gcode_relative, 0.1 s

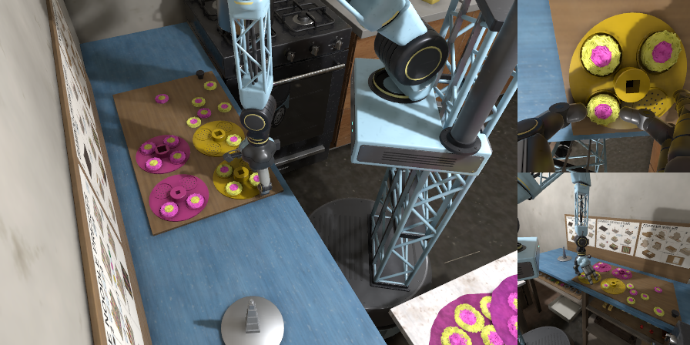R 423 133 25, 2 -4 -100, 45 -89 4, 48, tips 0 -37 160, 30 112 166, 0 34 160, -30 113 166. Base. Camera 294 915 947, 11 -66 -75, -99 -15 -1

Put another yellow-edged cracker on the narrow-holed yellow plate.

M100 (thumb) 0.0 -1.0 1.0
M100 (index) 0.0 -1.4 -0.2
M100 (middle) 0.0 2.0 0.0
